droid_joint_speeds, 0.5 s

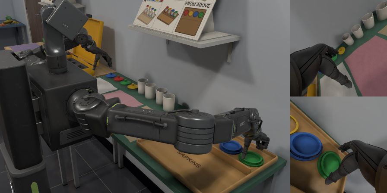R joints 107 68 -122 86 83 -39 23, 585 -427 43, 1 0 -100, 100 1 1, 81, tips 13 -11 103, 20 89 104, 5 90 106, -8 34 55, -18 32 50. L joints 134 98 -111 124 81 -79 27, 415 404 182, 0 0 -100, -100 0 0, 81, tips 13 10 103, 18 -89 104, 3 -90 105, -11 -90 102, -24 -88 86. Torso joints 607. Base. Camera -224 -891 645, 53 74 -41, 81 -58 0

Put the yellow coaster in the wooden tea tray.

[0.04, -0.17, 0.03, 0.23, -0.27, -0.13, 0.50, 0.00, 0.000, 0.000, 0.000, 0.000, 0.000, 0.000, 0.000, 0.000, 0.000, 0.000, 0.000, 0.000, 0.000, 0.000, 0.000, 0.00, 0.00, 0.00, 0.00, 0.00, 0.00, 0.00, 0.00, 0.000, 0.000, 0.000, 0.000, 0.000, 0.000, 0.000, 0.000, 0.000, 0.000, 0.000, 0.000, 0.000, 0.000, 0.000, 0.001, 0.000, 0.000, 0.000]
